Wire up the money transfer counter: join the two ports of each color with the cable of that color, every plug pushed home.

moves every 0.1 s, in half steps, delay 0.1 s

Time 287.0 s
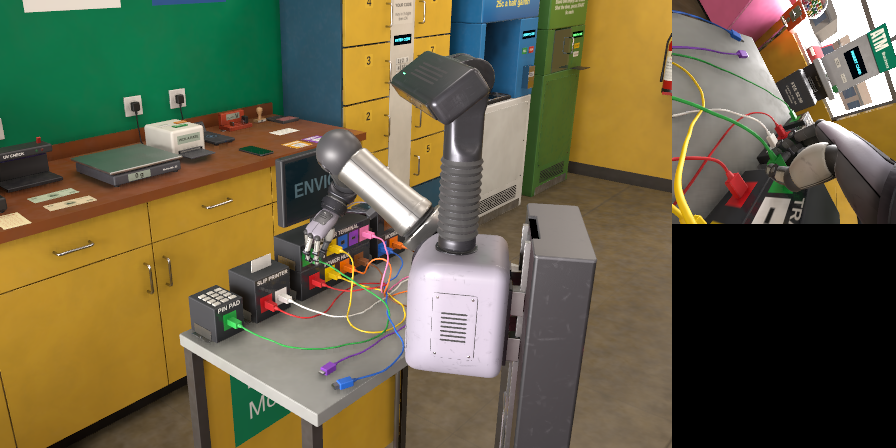C521 R485664610484598508439496421010t513528604i520549606m505552605r492537547e497587564

hold
R500500500502504502500
R507500493502508502500
R512500486500510500500
R517500480500510500500
R515500480t502515496i499491497
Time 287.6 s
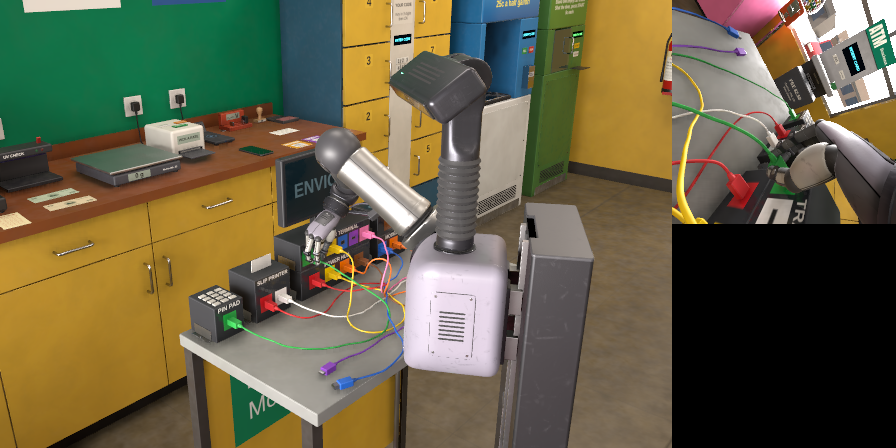C521 R486664609484598508436496424010t511526604i519547606m505551605r492537547e498585562

R510498487t502513496i499493497m500491496
Rt502512497i499494498m500492497
hold
R500498498m500493497
hold
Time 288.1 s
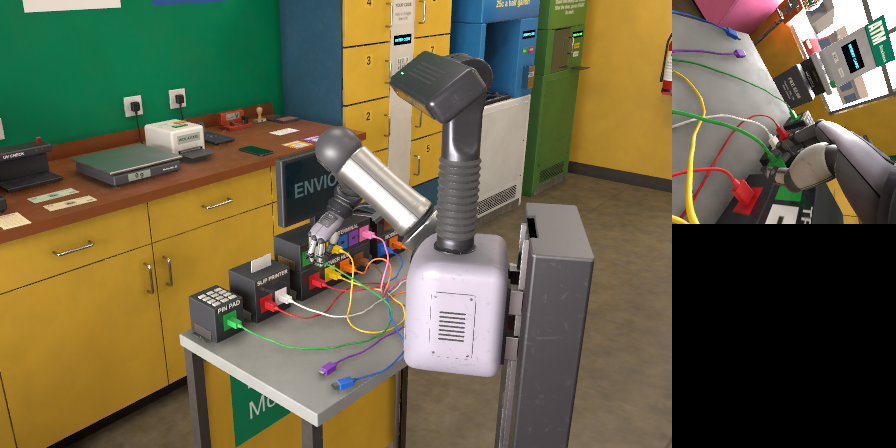C521 R487664608484598509435496425011t512525605i520547606m505551605r492537547e498585561

R496498497502498498500
R490500501508494499500
R485500506508492497500
R485500508506492499500
R486498510504492499500
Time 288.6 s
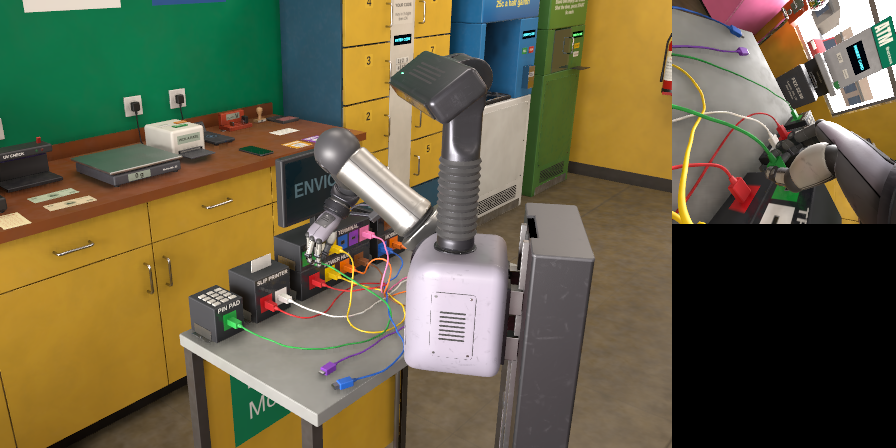C521 R485664608484598512437499422011t512525605i520547606m505551605r492537547e497585560

R488500513502490500500
R488498513502490500500t501515495i499493497m500492496
Rt501517495i498492497m500491496
Rt500518494i497490496m499490495
R489500509502498502500i497490496
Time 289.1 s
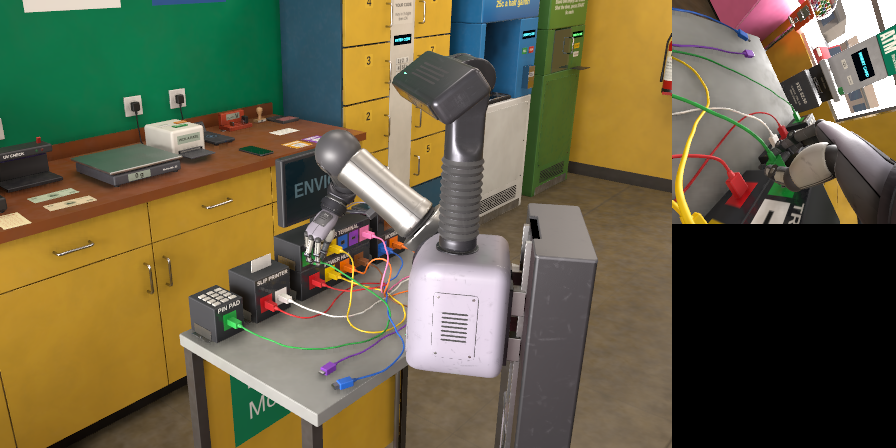C521 R485664609484598511442500419010t514527604i521548606m506551605r492537547e497587562

hold
hold
R496500501502506500500
R503500494502510500500
R510500487500512500500
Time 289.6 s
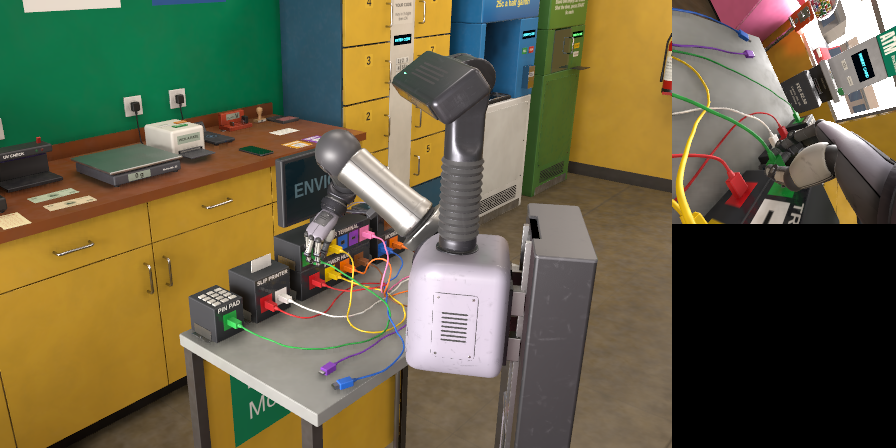C521 R485664609484598512441500420010t513526604i521547606m505551605r492537547e497586561

R514498484
R514498484500506502500t501514495i498492497m500491496
Rt500512496i498493497m500492497
hold
Ri498494498m500493497
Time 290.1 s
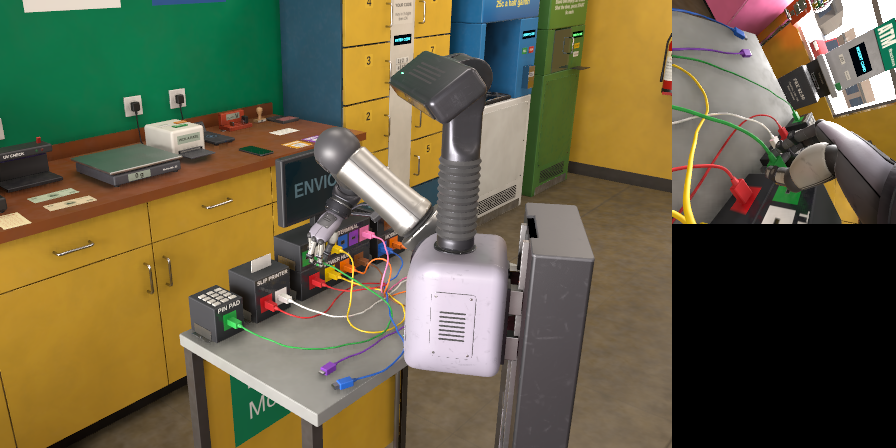C521 R487664607484598513437500422011t512525604i520546605m505551605r492537547e497585559

Rt501513496
hold
hold
R497496506500502502500
R492494513499502504500
R490494517
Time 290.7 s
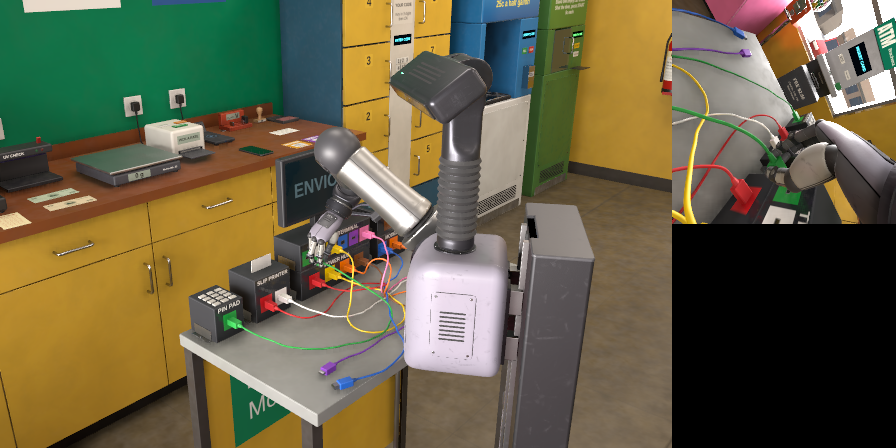C521 R487664608483598513437499423011t511525604i519547606m505551605r492537547e497585560

R488496514500498502500
R488498513500492502500
R488498514500488502500t501514496i499493497m500492497
Rt500515495i498491496m500491496
Rt499516495i498489496
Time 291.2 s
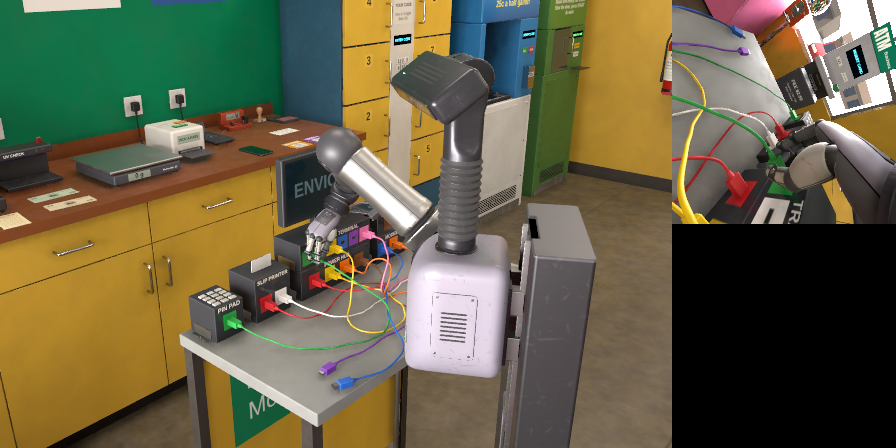C521 R485663610482598511439498421011t513526604i520548606m505551605r492537547e498586562

Rm499489495
hold
Rt497515495i496487495
hold
R495502505502502500500
R500504498502506500500
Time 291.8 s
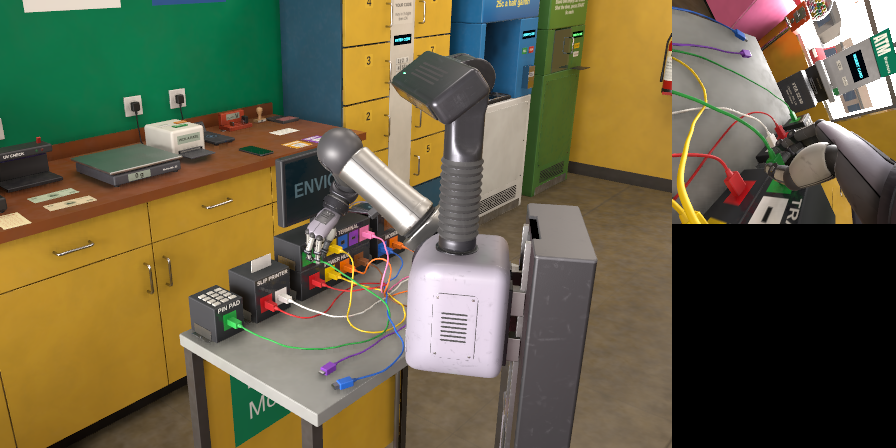C521 R485663610481598510441497419010t515528604i521549606m505552605r492537547e498586563

R506504489502510500500
R510504483502510500500
R511502481502508500500
R508498483t499512496i498493497m500492496
Rt500512496
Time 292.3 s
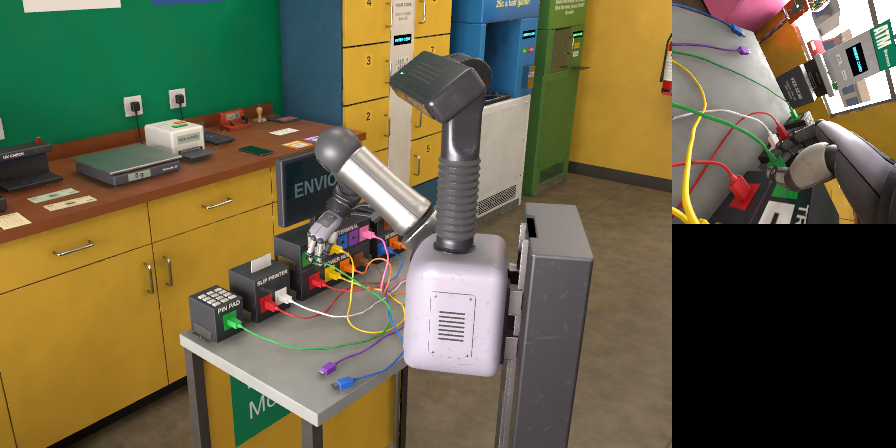C521 R487664608482598512436498423011t511525605i520546605m505551605r492537547e498584560

Ri499494498
Rt502514496i499495498m500493497
hold
R500500498500500498500
R498500500503504494500
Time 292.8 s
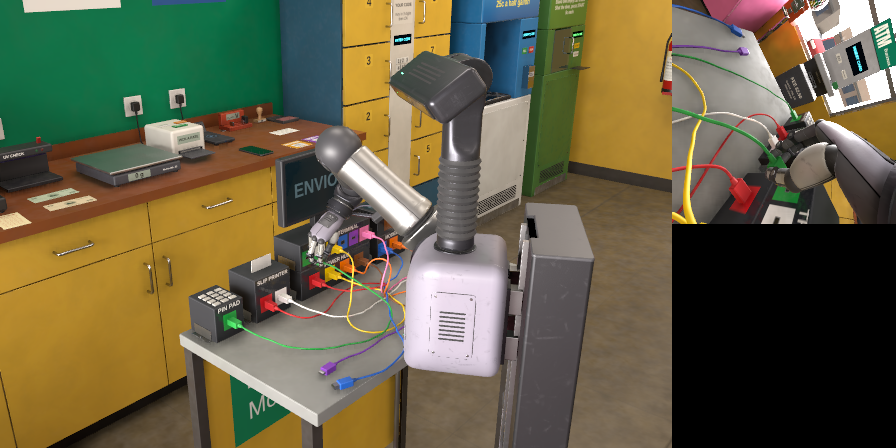C521 R487664608482598513436498423011t511525605i520546605m505551604r492537547e498584559

R494500503508506489500
R491498505508506489500
R491498505
R491498505
R493500505500502500500
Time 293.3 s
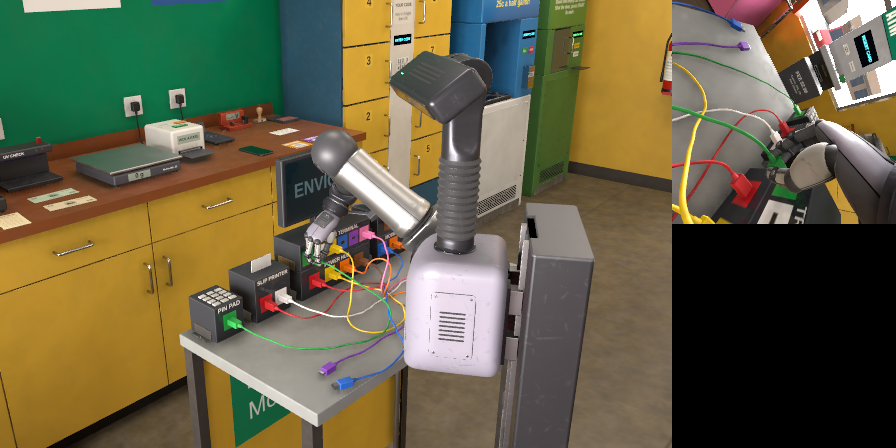C521 R486664609488598516434505425011t511525605i520546605m505551604r492537547e496585557

hold
hold
R498498500t502515495i498493498m500492497
Rt502517494i498492497m500491496
Rt503519494
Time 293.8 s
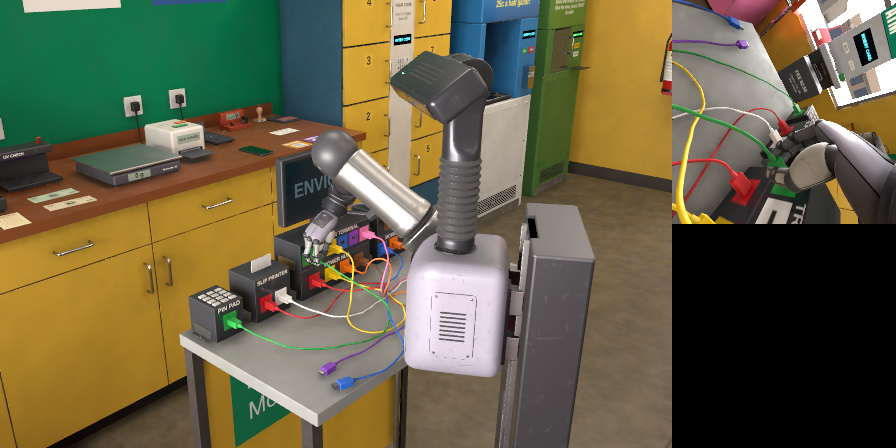C521 R485664609488598516433504426011t511525604i520547606m505551605r492537547e496585557

Ri498491496
R500498498
R505498495t502518494
R505500493500498500500
R503502494500498498500t502513496i498494498m500493497
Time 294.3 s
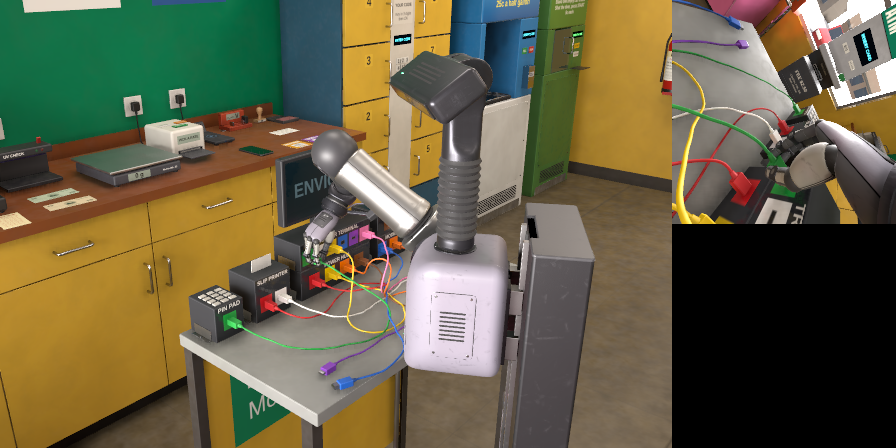C521 R485664609488598516433504426010t512526604i520546605m505551605r492537547e496585557

R499502496
R496500499
R496498501
R495498503
hold
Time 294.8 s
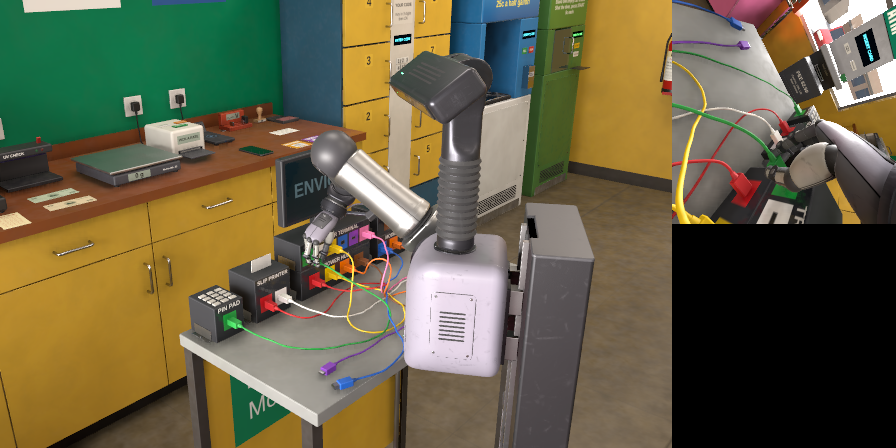C521 R485665609489598516434505425011t512526605i520547606m506551605r492537547e495586557

Rt501515496i499492497m499492497
R496500501500500500500t501516494i498491496m499491496
Rt501518494i498490496
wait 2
R500498498
R503498496
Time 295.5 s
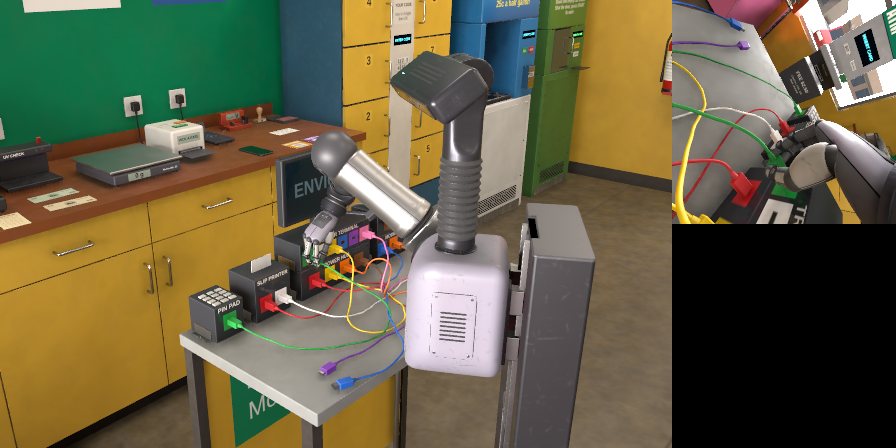C521 R485665609489598516434505425010t513526604i520547605m505551605r492537547e495586558

R505496497
R506492499t501515495i498492497m500492496
R504492501t501513496i498494498m500493497
R502494502
R497496504
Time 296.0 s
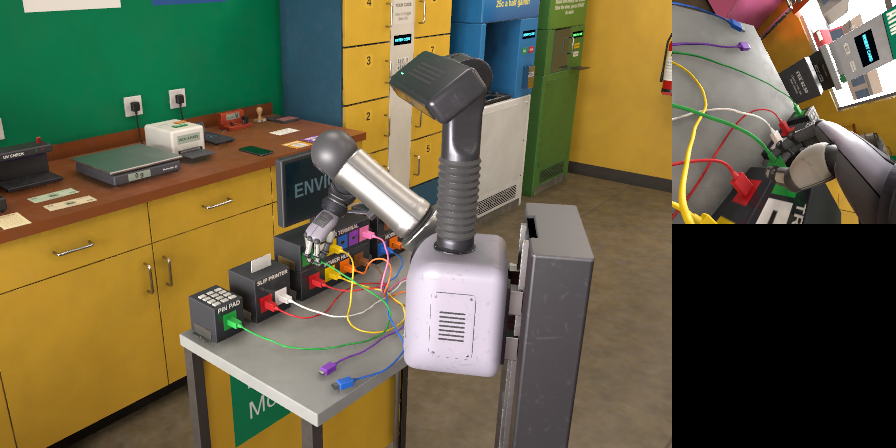C521 R486664609489598516434505425011t512525604i520547605m505551605r492537547e496585557

R495498503
hold
Rt501515496i499492497m500492497
Rt501516494i499491496m499491496
Rt501518494i498490496
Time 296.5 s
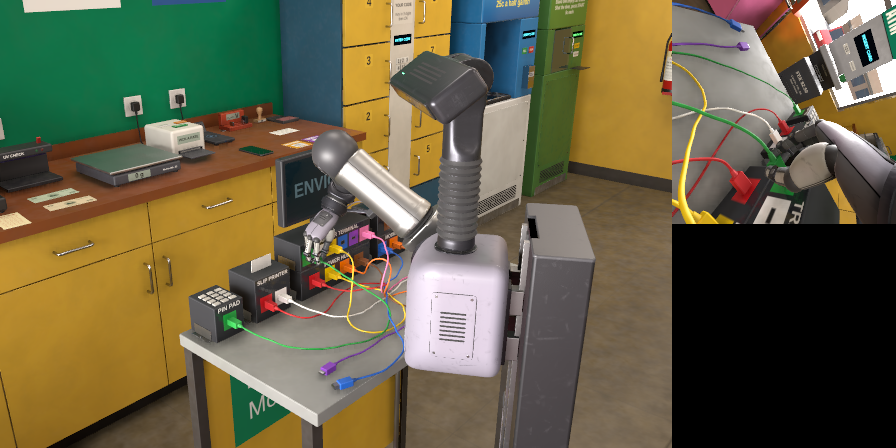C521 R485664610489598516434505425011t513526605i520547606m506551605r492537547e496586558

hold
hold
R500500498
R505500495502498500500
R505500491506494499500
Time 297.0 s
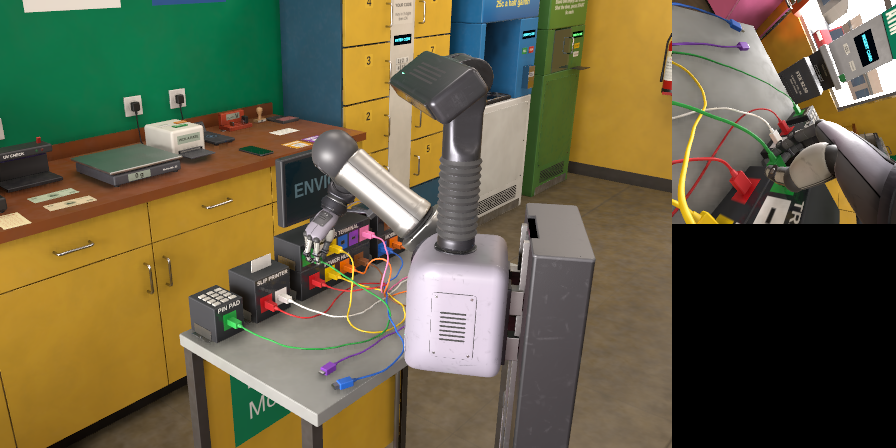C521 R486664610489598516434505425010t513526604i520547606m504551605r492537547e496585558

R506502489512492498500t501515495i498492497m500492496
Rt501512497i499493498m500493497
R501500492506496499500
Rt500513496
hold
